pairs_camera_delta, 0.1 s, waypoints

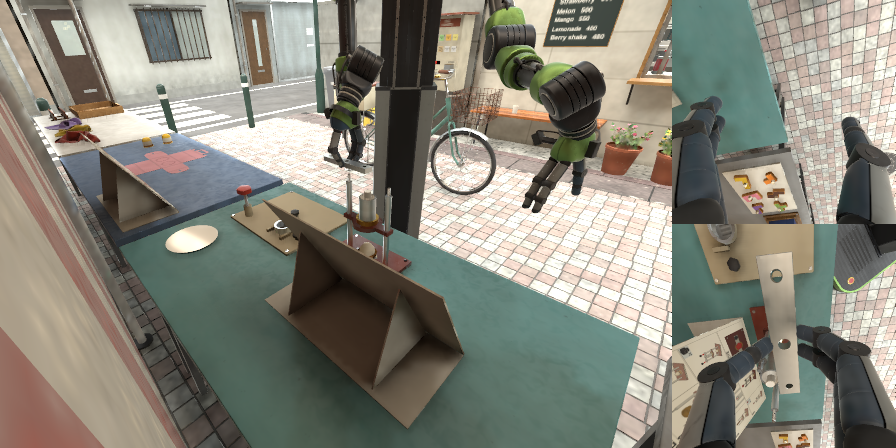R 29 -174 857, 4 86 52, 73 -38 57, 23, tips 0 -20 145, 12 20 147, -12 20 146. L 486 -61 696, 3 85 52, 90 -25 35, 126, tips 0 75 145, 12 -74 147, -12 -74 147. Base. Camera 1358, -4 -85 -52

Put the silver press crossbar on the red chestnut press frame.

R: position x=+40 y=+17 z=-85 rotation rx=+0.4 ry=+1.9 rz=+1.5 grip=-14 thumb thumb_x=+0 thumb_y=+14 thumb_z=-5 index index_x=+0 index_y=-12 index_z=-4 middle middle_x=+0 middle_y=-11 middle_z=-4 | L: position x=+0 y=-1 z=+0 | base forward=+1 left=+0 turn_left=+0.0
